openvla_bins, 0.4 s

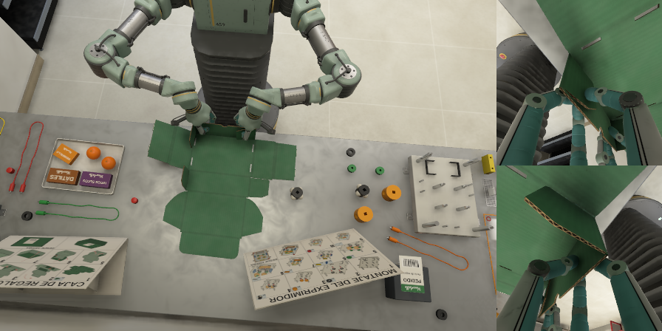R -159 -152 1189, 19 33 93, 10 -94 31, 0, tips 0 -9 145, 6 4 145, -5 4 145. L -15 -140 1183, -23 28 93, -8 95 -30, 7, tips 0 17 143, 7 -5 140, -7 -5 140. Base. Camera 1149, 2 -30 -95

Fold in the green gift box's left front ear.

128 128 128 128 128 128 26 128 128 128 128 128 128 128 128 128 126 127 129 128 128 128 0 128 121 126 122 132 124 133 131 125 128 128 128
